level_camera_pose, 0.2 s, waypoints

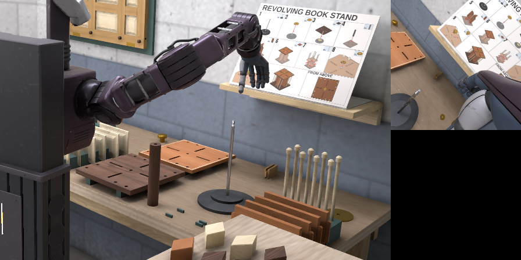R 167 317 1592, 0 100 0, 47 0 88, 81, tips 13 -10 103, 18 89 104, 3 90 105, -11 90 102, -24 88 86. Base. Camera 696, 2 27 96, 100 -6 0
R542579648500600500547500588081t500500500i500500500m500500500r500500500l500500500 B500500500

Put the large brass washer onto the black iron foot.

R542580648500600500547500588081 B493480543
